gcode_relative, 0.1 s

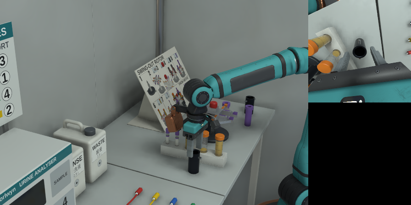R 375 384 934, 0 0 -100, -2 100 0, 62. Camera -252 1646 1730, 49 -77 -40, -84 -54 1

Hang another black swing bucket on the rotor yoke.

G91 G1 X0.1 Y0.2 Z-3.1 A0.2 B0.1 C0.0 S57.5
